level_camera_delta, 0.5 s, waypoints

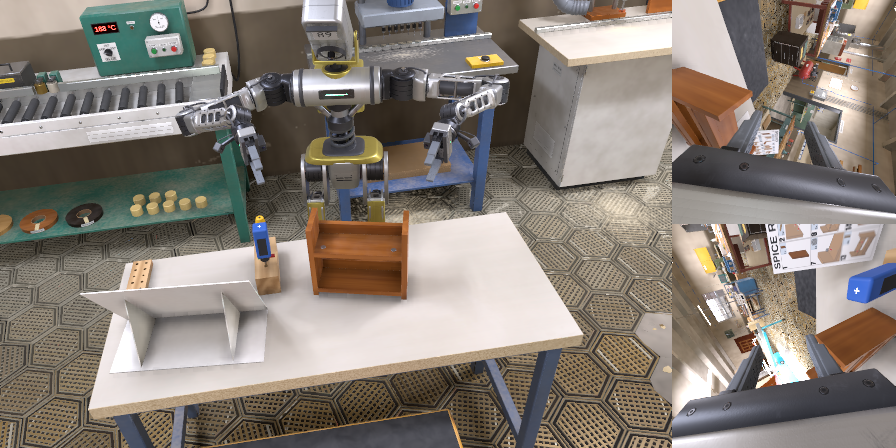R -267 806 1277, 33 42 -85, -10 91 40, 60. L 199 811 1253, -42 34 -84, -14 -94 -31, 60. Base. Camera 1194, -4 62 79, 100 7 0

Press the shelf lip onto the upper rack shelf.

R377478534494495499500 L563469528504505501500 B500500500
